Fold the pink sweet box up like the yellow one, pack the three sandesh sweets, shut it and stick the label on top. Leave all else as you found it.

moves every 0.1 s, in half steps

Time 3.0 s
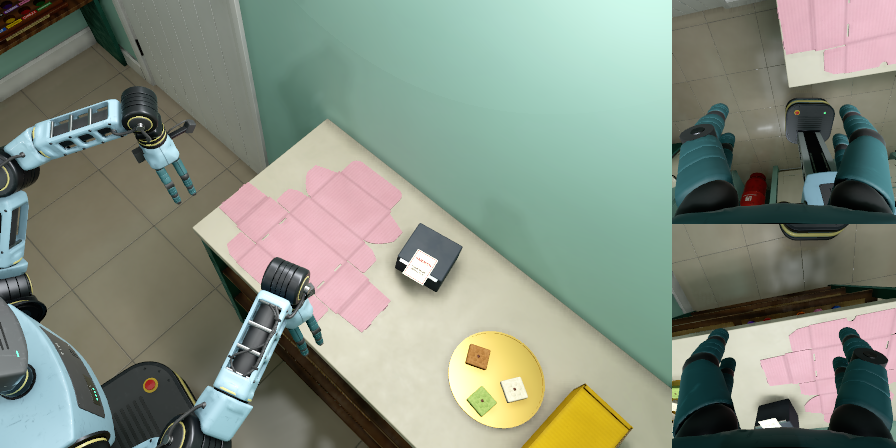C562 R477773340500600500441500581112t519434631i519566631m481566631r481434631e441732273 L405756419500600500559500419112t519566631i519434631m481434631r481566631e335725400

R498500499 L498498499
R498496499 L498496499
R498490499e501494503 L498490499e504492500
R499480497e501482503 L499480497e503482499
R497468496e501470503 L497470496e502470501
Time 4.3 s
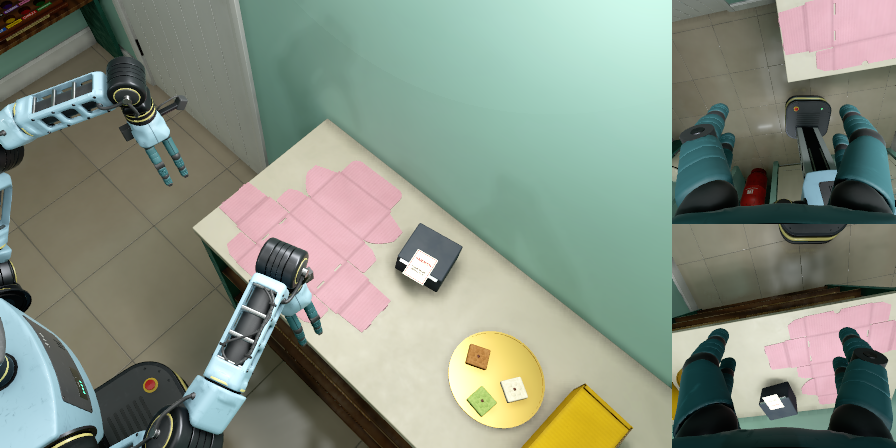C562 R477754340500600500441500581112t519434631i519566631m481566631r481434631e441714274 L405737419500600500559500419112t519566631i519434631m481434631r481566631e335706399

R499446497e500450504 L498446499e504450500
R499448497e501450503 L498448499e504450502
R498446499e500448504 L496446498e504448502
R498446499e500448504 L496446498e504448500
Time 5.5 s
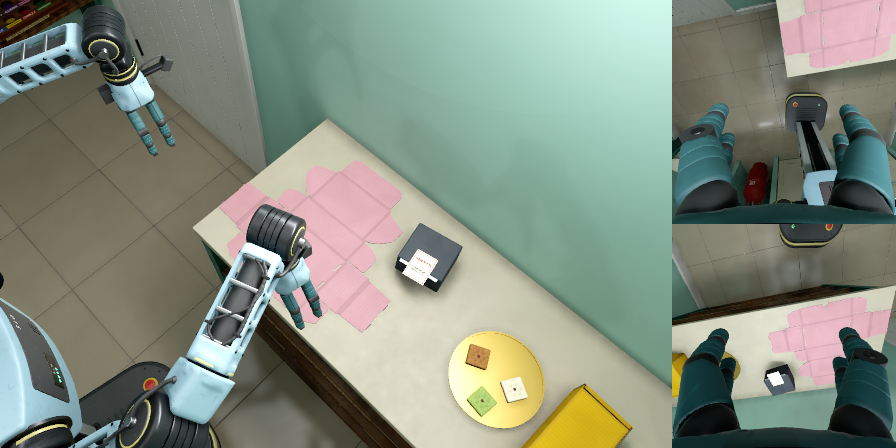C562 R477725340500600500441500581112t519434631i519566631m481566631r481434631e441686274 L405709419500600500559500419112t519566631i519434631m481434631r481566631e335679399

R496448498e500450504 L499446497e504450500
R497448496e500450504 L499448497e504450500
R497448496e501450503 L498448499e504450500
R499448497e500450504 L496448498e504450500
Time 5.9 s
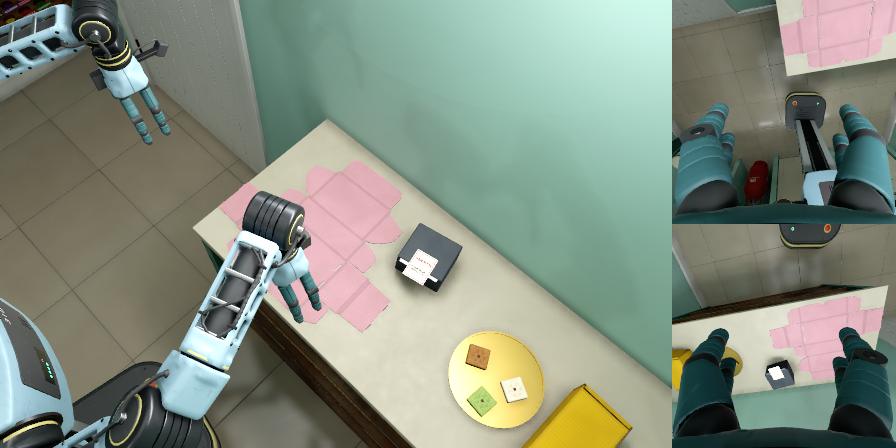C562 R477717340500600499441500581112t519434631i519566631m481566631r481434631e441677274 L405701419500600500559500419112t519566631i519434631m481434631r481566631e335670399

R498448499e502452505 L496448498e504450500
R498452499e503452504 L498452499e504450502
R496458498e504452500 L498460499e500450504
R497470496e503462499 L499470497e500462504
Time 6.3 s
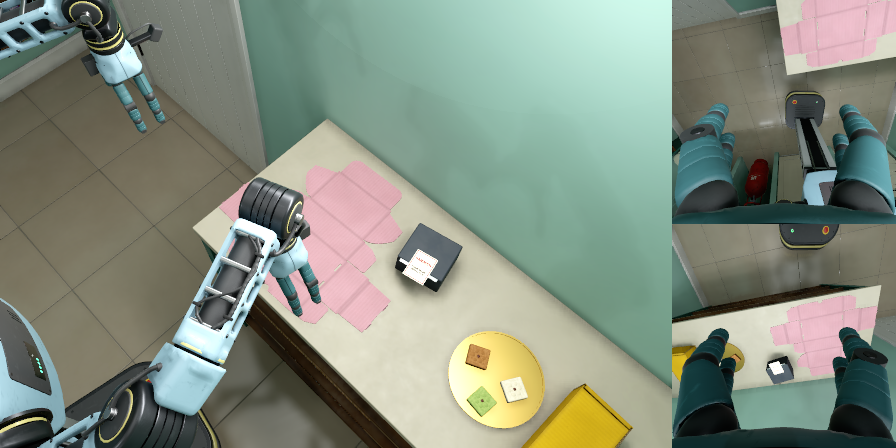C562 R477709340500600500441500581112t519434631i519566631m481566631r481434631e441668273 L405692419500600500559500419112t519566631i519434631m481434631r481566631e335661399

R499480497e501476503 L497480496e501476503
hold
hold
hold
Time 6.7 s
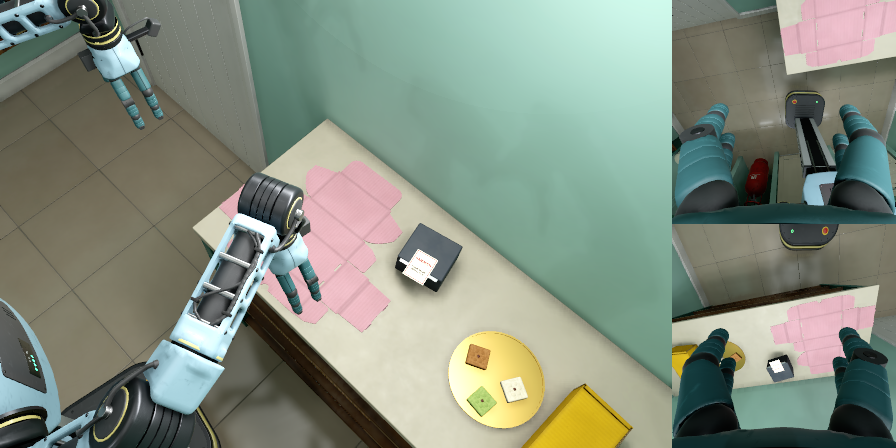C562 R477706340500600500441500581112t519434631i519566631m481566631r481434631e442665273 L405689419500600500559500419112t519566631i519434631m481434631r481566631e334658400

hold
B501499501
B507494504
B517486509
B528478515
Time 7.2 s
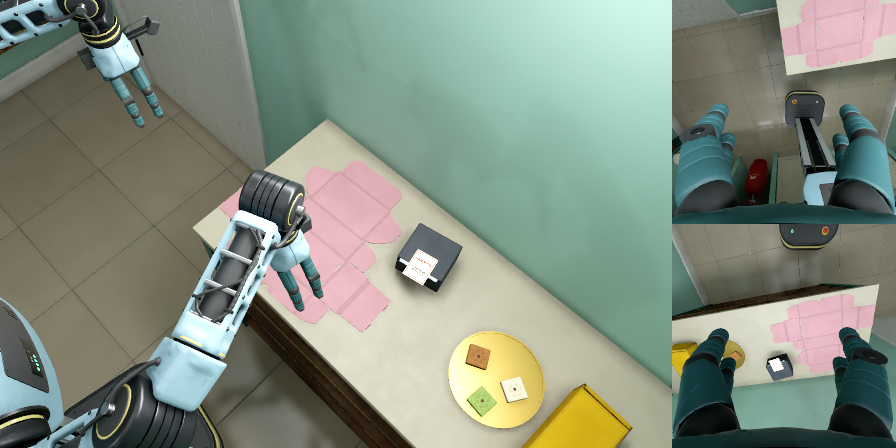C562 R479705341501600500440501580112t519434631i519566631m481566631r481434631e446665274 L406689419501600500560499420112t519566631i519434631m481434631r481566631e337658399

B537472520
B544466524
B549462527
B552460528
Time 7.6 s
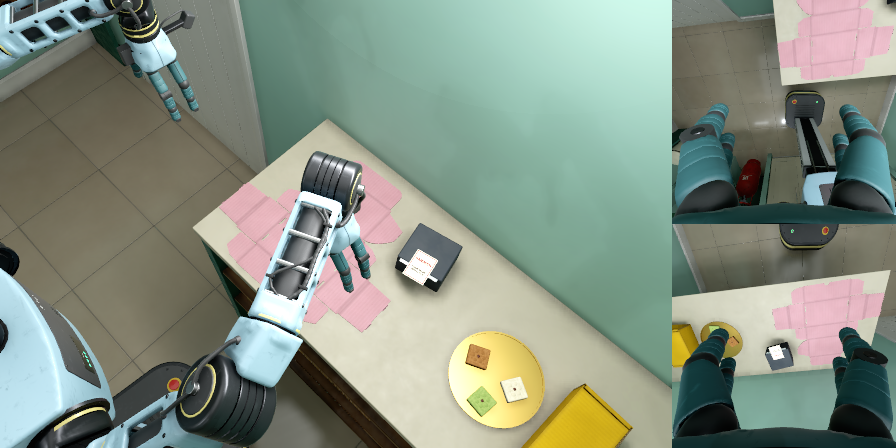C562 R500706350500600499435500576112t519434631i519566631m481566631r481434631e469665281 L422690423500600500565500424112t519566631i519434631m481434631r481566631e353658399

B552460528
B550461528
L496498498 B546464526
B541468522
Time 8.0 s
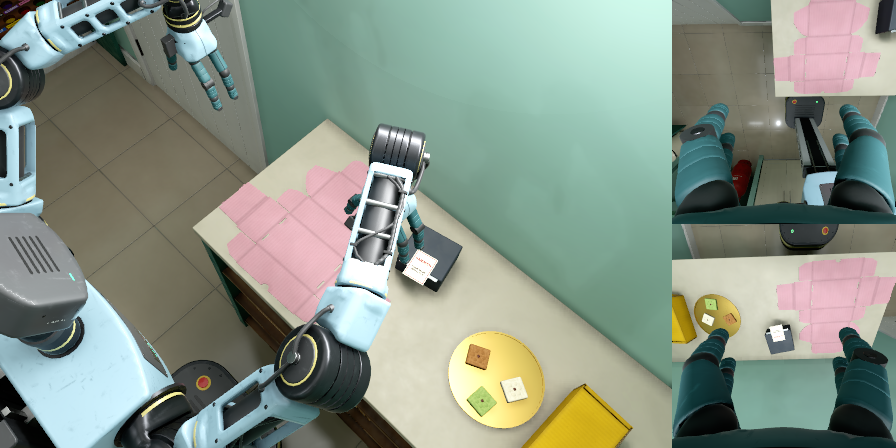C562 R521706362500600500429500570112t519434631i519566631m481566631r481434631e496665291 L438689429500600500571500430112t519566631i519434631m481434631r481566631e370658399

B533474518
B524481513
B513490508
hold
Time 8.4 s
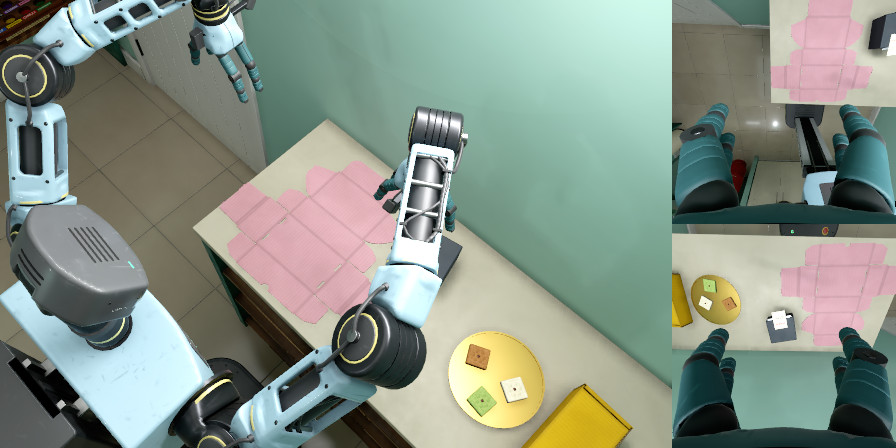C562 R533706369500600499426500567112t519434631i519566631m481566631r481434631e510665297 L447689433500600500574500432112t519566631i519434631m481434631r481566631e380658400

hold
hold
hold
hold
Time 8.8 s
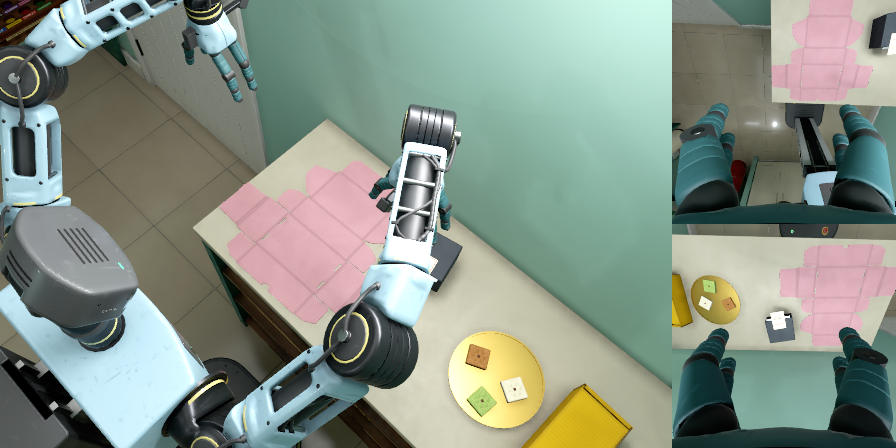C562 R530705369500600500426501567112t519434631i519566631m481566631r481434631e510665297 L444689432500600500574500433112t519566631i519434631m481434631r481566631e380658400

hold
hold
hold
hold
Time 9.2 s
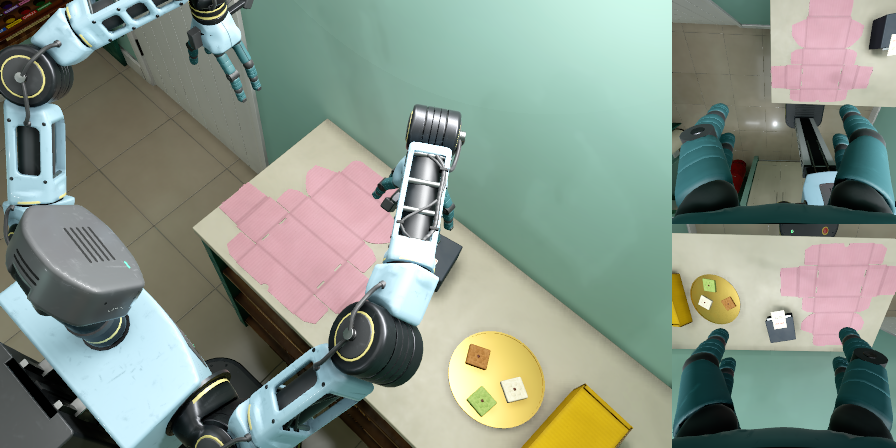C562 R532706370500600499426500567112t519434631i519566631m481566631r481434631e510665297 L446689433500600500574500433112t519566631i519434631m481434631r481566631e380658400

hold
hold
hold
R499502497
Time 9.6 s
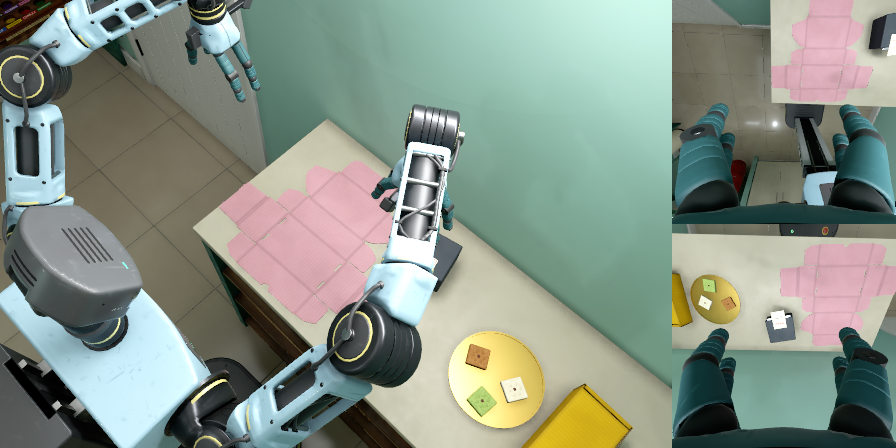C562 R531706370500600500426500567112t519434631i519566631m481566631r481434631e510665297 L445689433500600500574500433112t519566631i519434631m481434631r481566631e380658400

R499514502500502500500
R499542511502504501500e515524510
R500580522503508504500e528546515
R496616534504512505500e542568515
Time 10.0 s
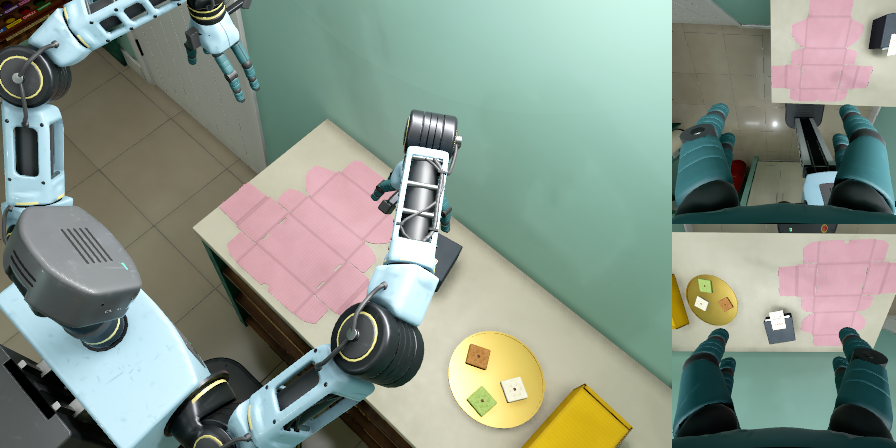C562 R531712372499600500427500569112t519434631i519566631m481566631r481434631e512668298 L445689433500600500574500433112t519566631i519434631m481434631r481566631e380658400

R490648540508518506500e549588514
R480670544513522509500e553606507
R469682542520526510500e553624498
R458682541527532514500e549640487
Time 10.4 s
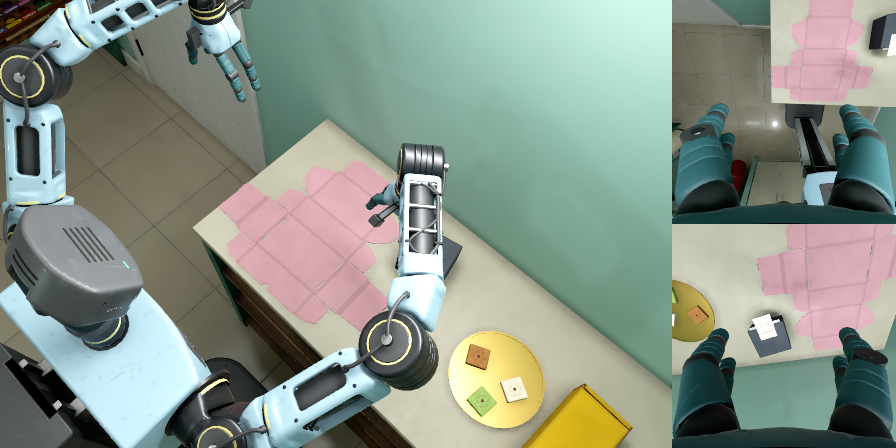C562 R529740379495600506436492577112t519434631i519566631m481566631r481434631e521685300 L446689433500600500574500433112t519566631i519434631m481434631r481566631e380658400

R449674537534538517500e542650475
R446658531538544522500e532650460 Le506502501
R450636523542546524500e520644445
R456612515543548525500e508636437
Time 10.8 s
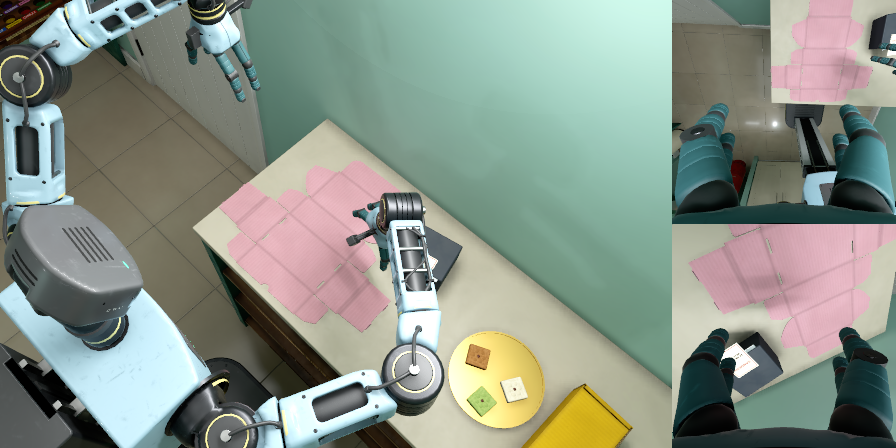C562 R520768386488595528458470586112t519434631i519566631m481566631r481434631e527710294 L445689433500600500574500433112t519566631i519434631m481434631r481566631e380658400

R465586507542548524500e499618432
R473562500540546523500e491602430
R483542493536542521500e488584433
R489528490531536518500e486566441
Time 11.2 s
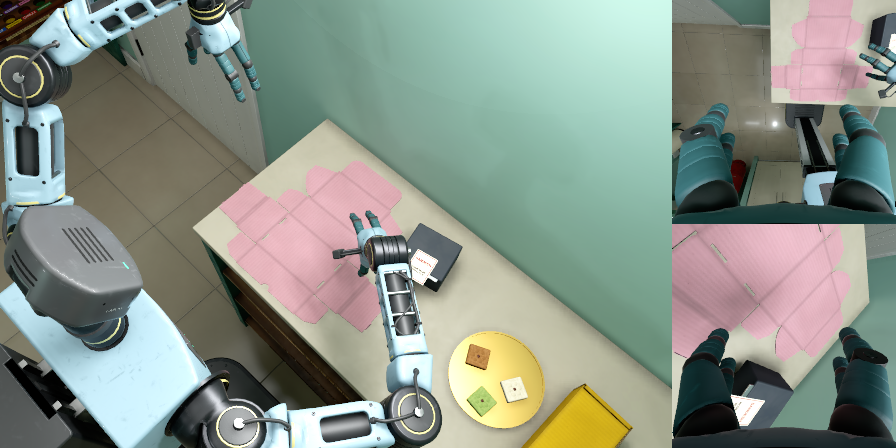C562 R515780388486586550484449584112t519434631i519566631m481566631r481434631e526729282 L445689433500600500574500433112t519566631i519434631m481434631r481566631e380658400

R496518491525528513500e486548452
R497508492516518508500e490532468
R498504495509510505500
hold
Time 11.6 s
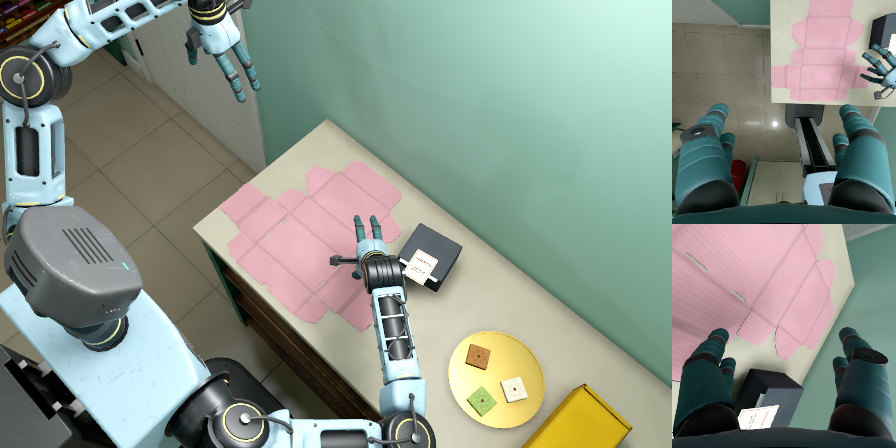C562 R514783387489577563503437577112t519434631i519566631m481566631r481434631e524735275 L445689433500600500574500433112t519566631i519434631m481434631r481566631e380658400

hold
hold
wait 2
R497496496
hold
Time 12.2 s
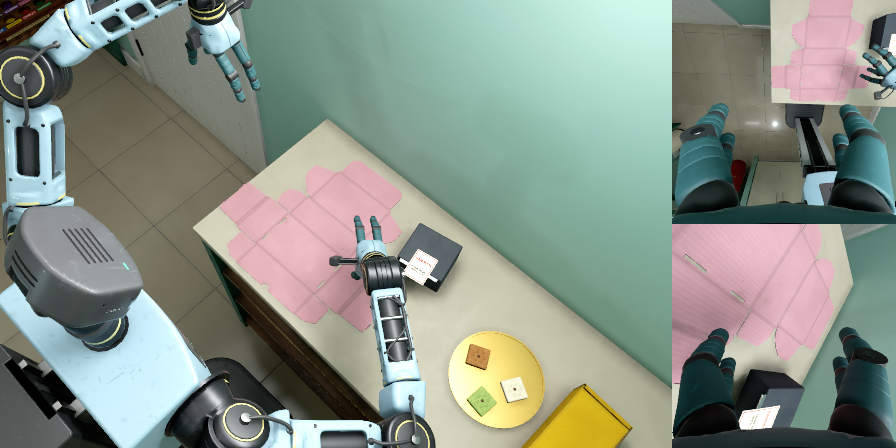C562 R514783387489576564503436577112t519434631i519566631m481566631r481434631e524735275 L446689433500600500574500433112t519566631i519434631m481434631r481566631e380658400

hold
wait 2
L505506496496500498500
L519524490490498493500
L541548476478492486500
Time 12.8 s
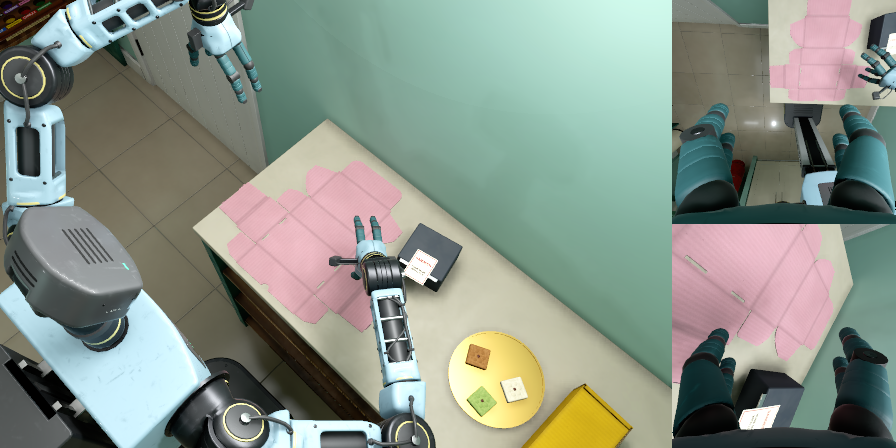C562 R514783386489576564503436577112t519434631i519566631m481566631r481434631e524735275 L447690432501600498574498433112t519566631i519434631m481434631r481566631e380659400

L565574462465486477500
L586596443449478472500
L603608423431466469500
L613608403411452467500
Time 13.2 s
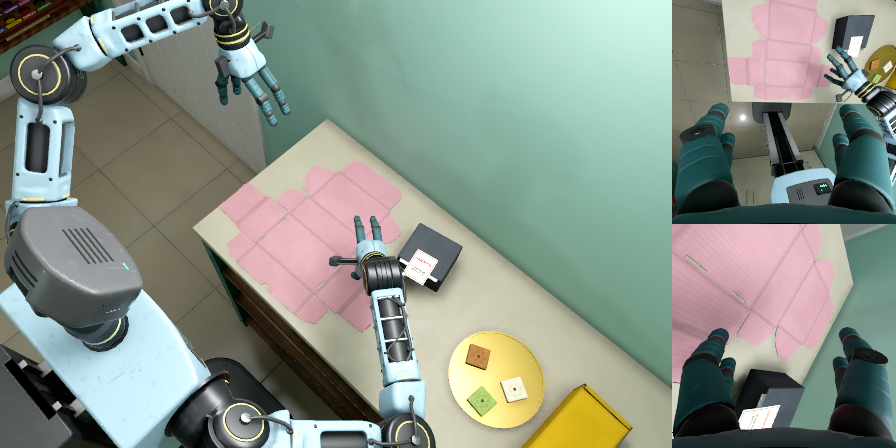C562 R514783386489576564503436577112t519434631i519566631m481566631r481434631e524735275 L461705423517595473579470446112t519566631i519434631m481434631r481566631e382666407

L617598392392436473500
L613580394373418484500e496618561
L606564413354404499500e482634556
L595554448338392517500e471644548
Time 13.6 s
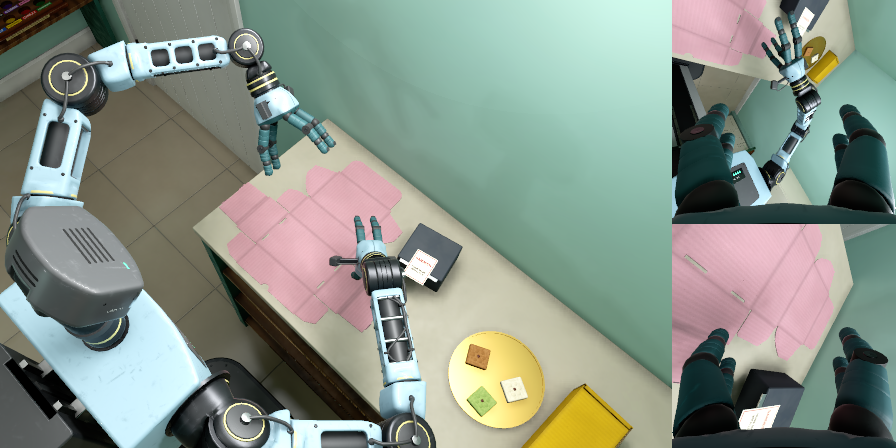C562 R514783386489576564503436577112t519434631i519566631m481566631r481434631e524735275 L482720404548556433583447515112t519566631i519434631m481434631r481566631e383685417

L581558492326386536500e462646534
Re499502506 L559580538314384555500e449646521
L531616575307384569500e438640506
L502654605307382576500e431630494
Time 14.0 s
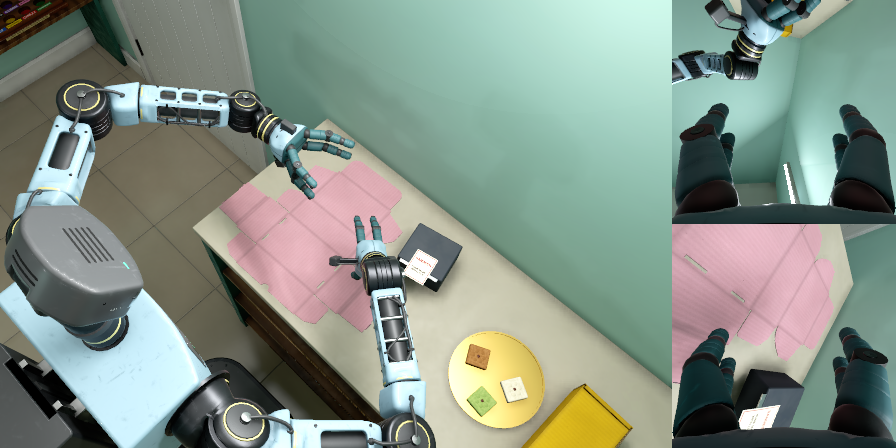C562 R514783387489576564503436577112t519434631i519566631m481566631r481434631e524735275 L495731408586505449548529583112t519566631i519434631m481434631r481566631e375709422

L471680625327382577500
L444684626362390575500
L421668614401406575500e441562479
L409642588430428574500e452544480
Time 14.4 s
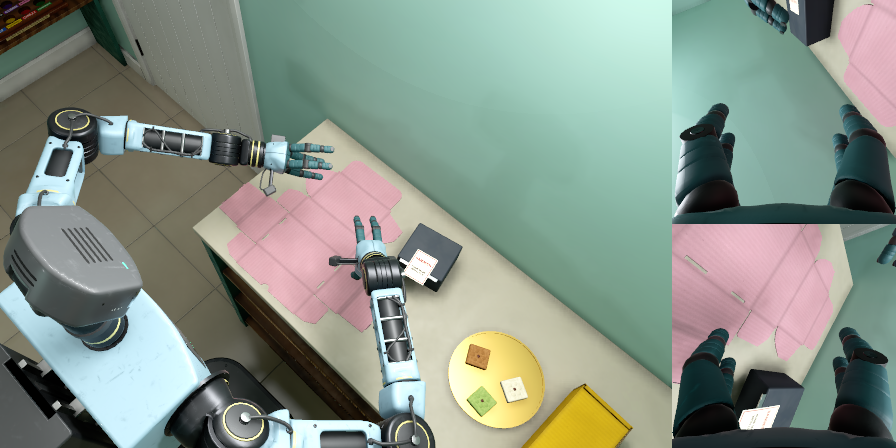C562 R514783387489576564503436577112t519434631i519566631m481566631r481434631e524735275 L489761431597525502475592530112t519566631i519434631m481434631r481566631e363724419

L403614556449452573500e464532483
L406586525459474566500e471520487
L412562500463490558500e476514490
L425540484469502547500e484512492
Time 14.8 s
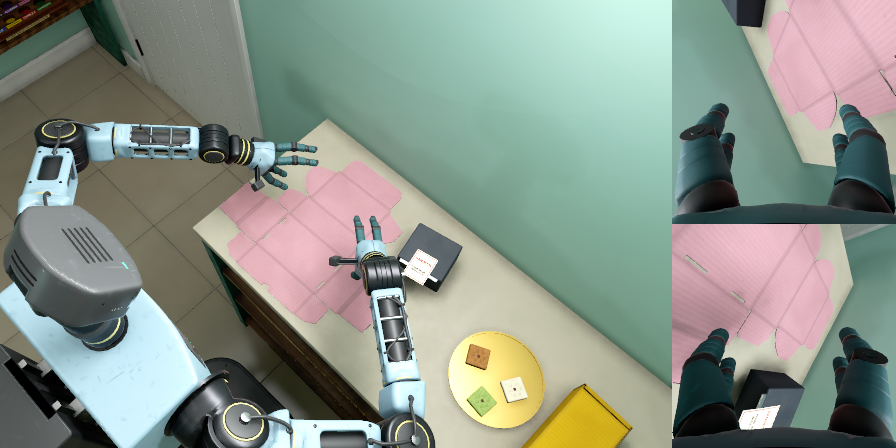C562 R514783387489576564503436577112t519434631i519566631m481566631r481434631e524735275 L472779438577563509438578496112t519566631i519434631m481434631r481566631e357728416

L439524475473508535500e488508494
L454512476480510526500e493504496
L469506482485508515500e496502498
hold
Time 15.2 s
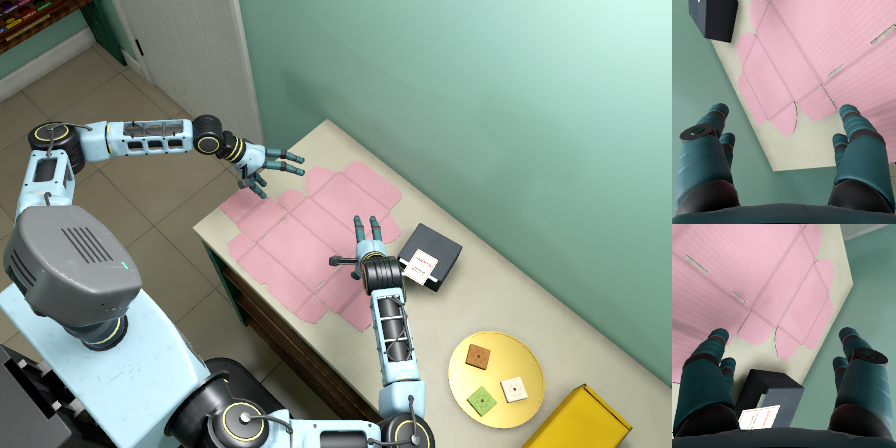C562 R514783387489576564503436577112t519434631i519566631m481566631r481434631e524735275 L463783434566575497425565490112t519566631i519434631m481434631r481566631e354729415

L494500495
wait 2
L499498497
hold
L497496496
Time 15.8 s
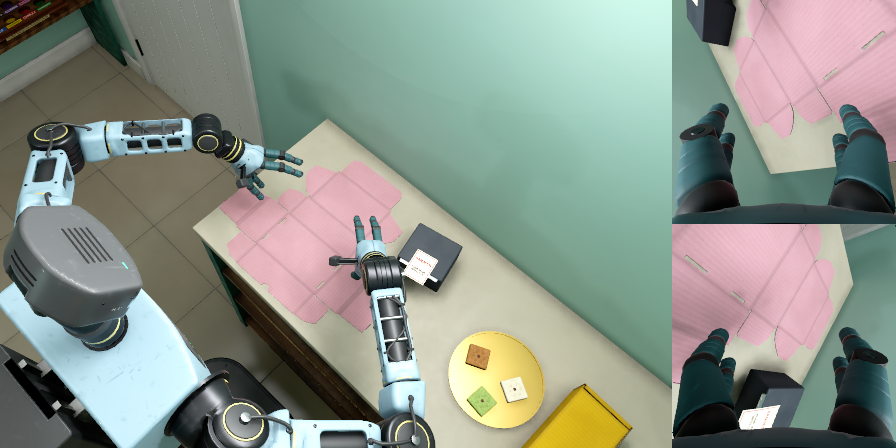C562 R514783387489576564503436577112t519434631i519566631m481566631r481434631e524735275 L463783434565576495424564489112t519566631i519434631m481434631r481566631e354729415

L498496495
hold
hold
hold
R498504499t500509500i500491500m500491500r500509500 L498504499t500490500i500510500m500509500r500490500
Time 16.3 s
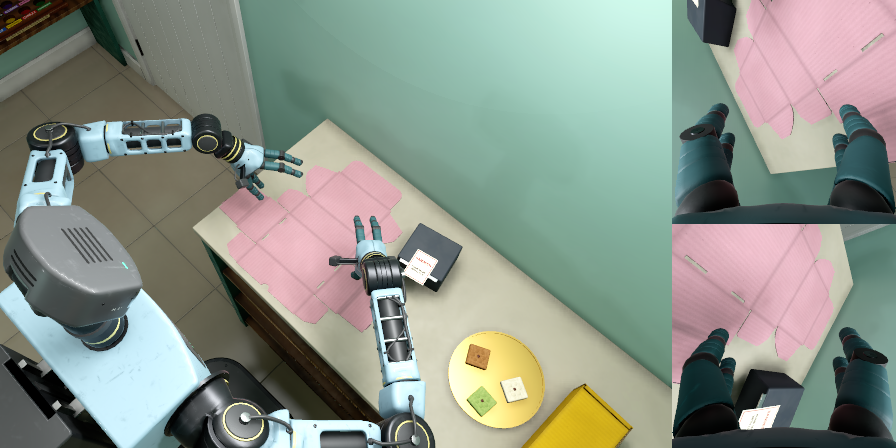C562 R514783387489576564503436577112t519435631i519565631m481565631r481435631e524735275 L463783433565576495424564489112t519566631i519434631m481434631r481566631e354729415

R498510499t500512500i500488500m500488500r500512500 L498510499t500488500i500512500m500512500r500488500
R499516497t500511500i500489500m500489500r500511500 L498516499t500489500i500511500m500511500r500489500
R501518498t500511499i500490499m500490499r500510499 L498516499t500489500i500511500m500511500r500489500
R501518498t500511500i500489500m500489500r500511500 L498516499t500489500i500511500m500511500r500489500
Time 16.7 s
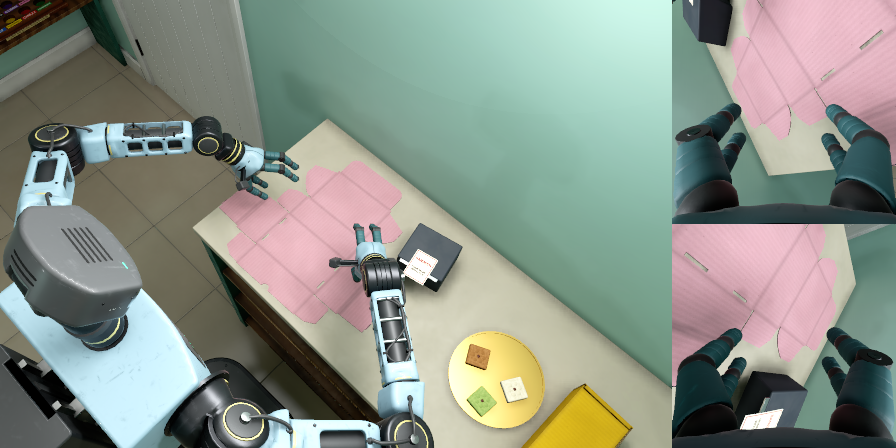C562 R514786387489576564503436577085t519451631i519551631m481551631r481449631e524736275 L462786433565576495424564489084t519549631i519449632m481449632r481551632e354730415

R500516500t500511500i500489500m500489500r500511500 L498516499t500489500i500511500m500511500r500489500
R499516497t500512500i500488500m500488500r500512500 L498516499t500489500i500511500m500511500r500489500
R499516497t500512500i500489500m500489500r500511500 L498516499t500489500i500511500m500511500r500489500
R499516497t500512500i500489500m500489500r500511500 L498516499t500489500i500511500m500511500r500489500
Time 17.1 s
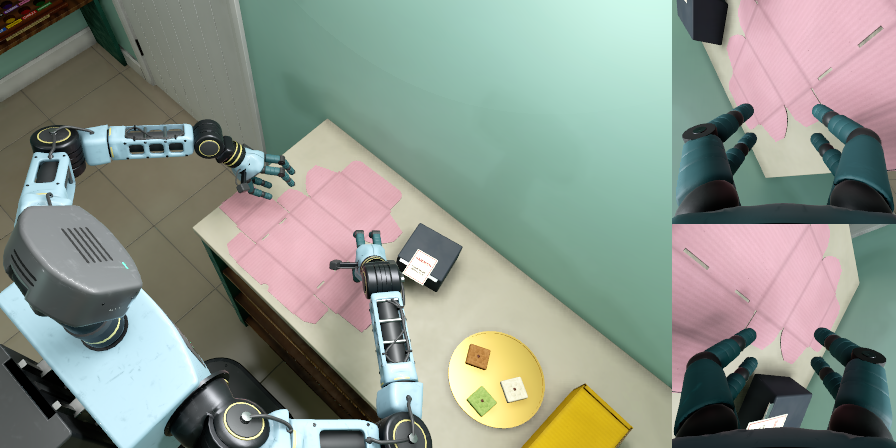C562 R514789387489576564503436577056t519465631i519538631m481538631r481462631e523737275 L462789434565576495424564489057t519535631i519462632m481462632r481538632e354731414

R501516498t500510500i500488500m500488500r500512500 L500516500t500489500i500511500m500511500r500489500
R501516498500498500500t500505500i500490500m500490500r500510500 L500516500t500495500i500510500m500511500r500490500
R501516498t500504500i500495500m500495500r500505500 L498516499t500496499i500505499m500505499r500495499
R498516499t500503499i500497499m500497499r500503499 L498516499t500497499i500503499m500503499r500497499
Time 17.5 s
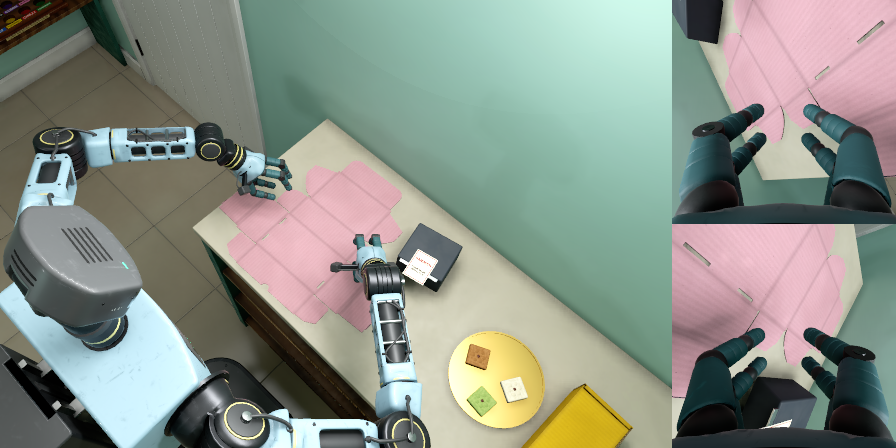C562 R515792387488576563503436577039t519473631i519528631m481528631r481472631e523738276 L462792434565576495424564489039t519527631i519472631m481472631r481528631e355732414

R498516499t500508498i500490497m500490497r500510497 L498516499t500492499i500510498m500509498r500490498
R498516499t500501500i500498500m500498500r500502500 L498516499t500498499i500504499m500504499r500496499
R501516498t500498501 L498516499t500502500i500500501m500500501r500500501
R501516498 L498516499i500497501m500497501r500503501
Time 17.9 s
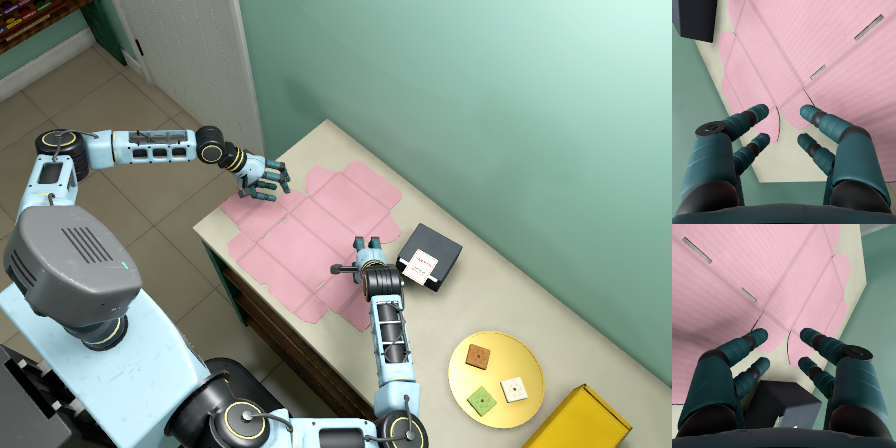C562 R515795387488576563502436577032t519476631i519524631m481524631r481476631e522739276 L462795434565576495424564489032t519524630i519476630m481476630r481524630e356733414

R501516498 L498516499t500502501
R499516497 L499516497m500499500
R499516497501500498500 L499516497
R499516497 L499516497
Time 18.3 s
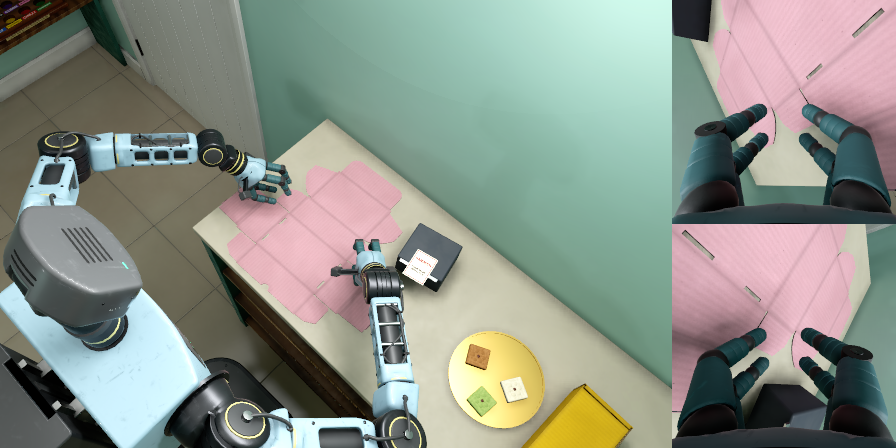C562 R515798387488576563502436577035t519474631i519525631m481525631r481475631e521740276 L462798434565576495424564489036t519526631i519474631m481474631r481526631e356735414

R500516500 L498516499
R500516500 L497516501
R500516500 L498516499
R499520497 L498518499502500501500
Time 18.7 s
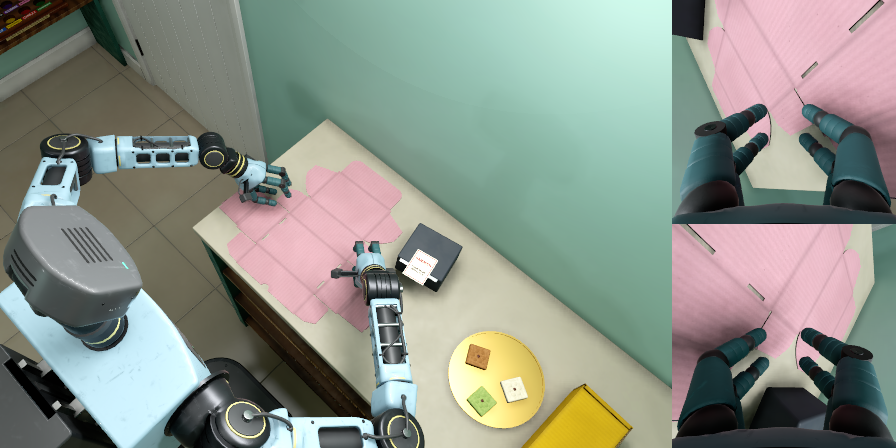C562 R515801387489576564502436577035t519474631i519525631m481525631r481475631e521742277 L462801434565576495424564489036t519526631i519474631m481474631r481526631e357736413

R499522497 L499522497
R499526497 L499524497
R499524497 L499524497
R499516497 L498516499
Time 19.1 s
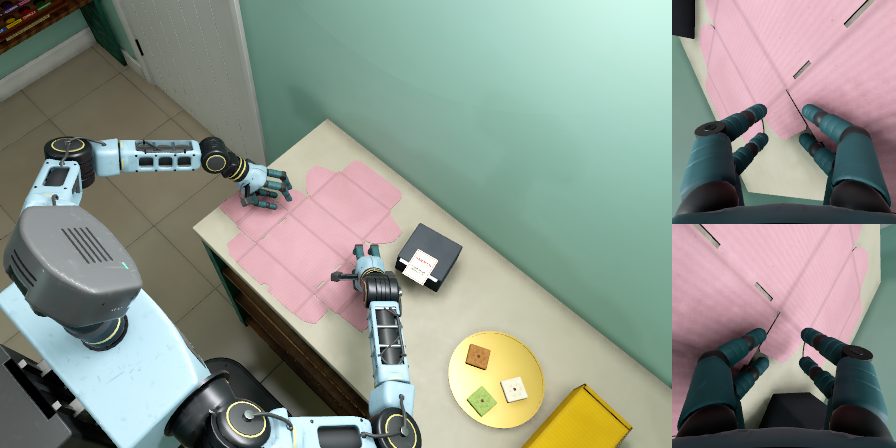C562 R515805387489576564502436577035t519474631i519525631m481525631r481475631e520743278 L462805434565576495424564490035t519525631i519474631m481474631r481525631e358738413

hold
Rr500498500
Lr500503501
Rt500498500r500497500 Lt500503501r500504501
R499502502r500496501 L501502498r500505501
R495500504t500497500 L505500496t500504501r500506501
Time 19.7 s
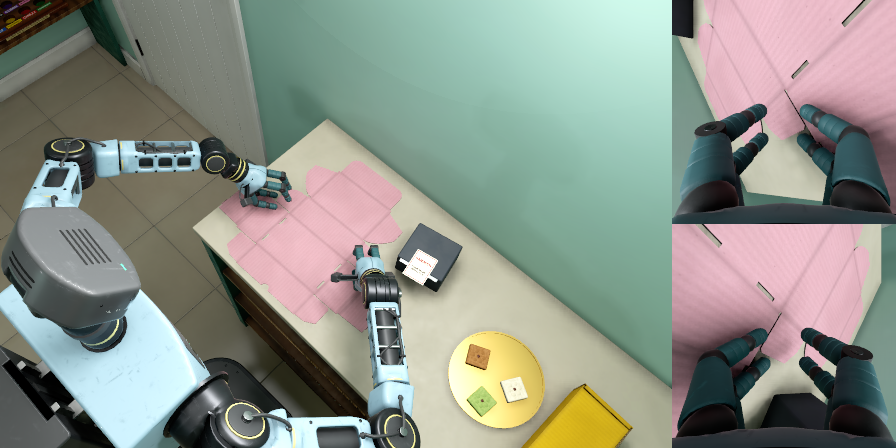C562 R515806387489576564502436577034t519475631i519525631m481525631r481476631e520744278 L462805434565576496424564490034t519524631i519474631m481474631r481523631e358738412

R492498507r500495501 L508496493
R491488509 L510486489t500504501r500506501
R490478506t500498501 L510478489t500504500r500506501
R490470506502500501500r500496501 L509468491t500502500
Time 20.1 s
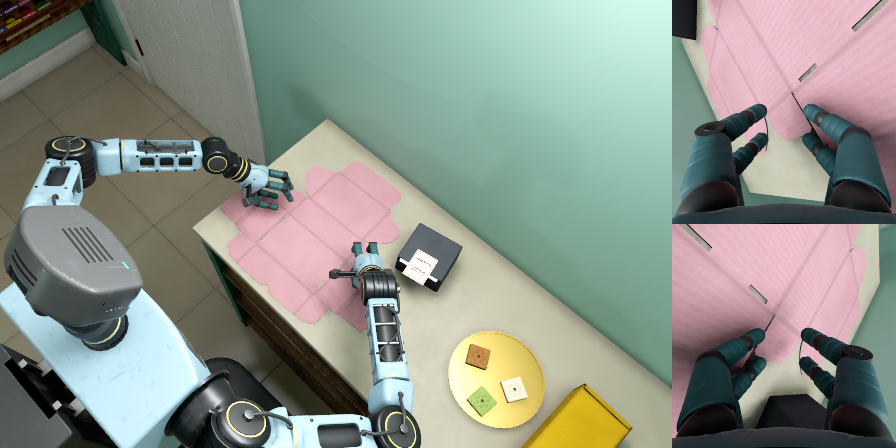C562 R514804388489577563502436577037t519473631i519525631m481525631r481471631e520743279 L463804433564577496424564490037t519528632i519474631m481474631r481530631e358737413

R488466505t500501500 L508464488t500499500
R486464509r500503500 L509466487t500498500r500497500
R486466511r500506499 L513468484r500493500
R481470515r500508499 L517470484498500499500r500491499
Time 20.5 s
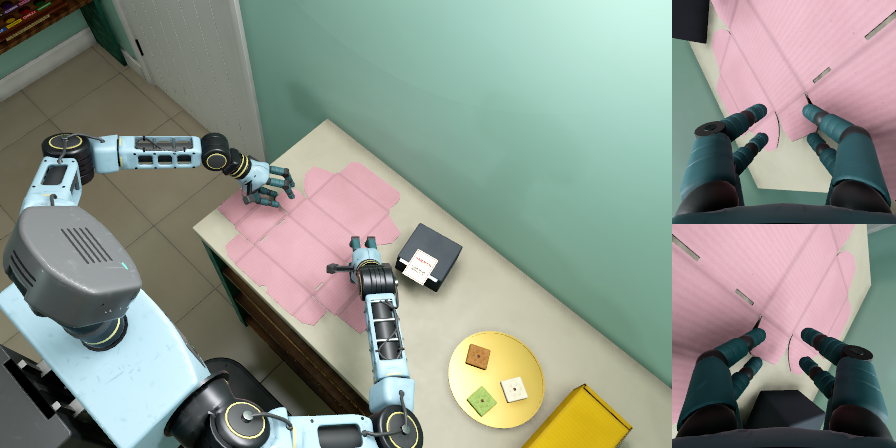C562 R513799389489577563502436577036t519474631i519525631m481525631r481466632e520742279 L464798432564577496423564490036t519527631i519474631m481474631r481535632e358736414

R481474515r500509499 L517474484r500489499
R496486503496498503500r500510499 L504486497496500503500t500499500r500487499
R515502488492498503500r500511499 L488502514497502510500r500487499
R528522481481498502500 L478522525497502519500r500491499
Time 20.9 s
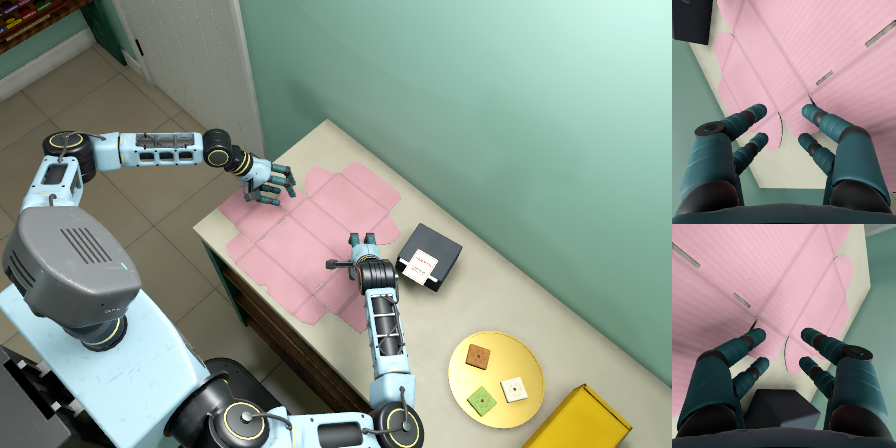C562 R513796389488579561501439579036t519474631i519525631m481525631r481476631e521741280 L464796433561579495421560490036t519526631i519474631m481474631r481523631e359735414

R526534480473498500500r500501500 L476534524498502526500r500499500
R515544488471496499500r500497500e496494543 L486546513499502529500r500503500
R506548497474498498500e493498548 L497548505500502527500r500504500
R500536500483498498500 L503536499500502518500e540504505
